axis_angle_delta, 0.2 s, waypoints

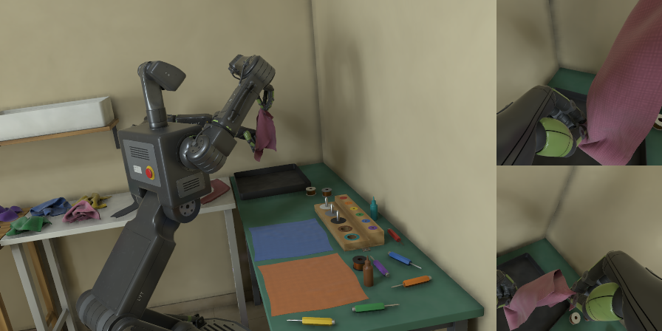R 548 25 387, 6 12 -99, 97 -25 3, 0, tips 16 47 123, 22 54 127, 3 45 125, -13 47 122, -28 49 109. L 580 119 184, -2 -57 -82, -100 2 1, 0, tips 16 -51 120, 23 -59 126, 3 -54 125, -13 -51 123, -28 -53 110. Base. Camera -694 -1220 663, 64 71 -29, 71 -69 -12

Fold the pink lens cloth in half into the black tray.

right position: 0.0 0.0 0.1; rotation: 0.06 0.66 0.75 0.1; gripper: 0.1; thumb: 0.5 3.5 -2.3; index: -0.4 -2.8 -1.4; middle: 0.3 -1.0 -0.6; ring: 0.0 0.1 0.0; little: 0.0 0.0 0.0
left position: 0.0 0.0 0.0; gripper: 3.9; thumb: -0.1 3.4 0.4; index: -0.1 -1.8 -0.1; middle: 0.1 -2.2 0.0; ring: -0.1 -2.6 0.0; little: 0.0 -2.6 0.0
base: 0.0 0.0 0.0
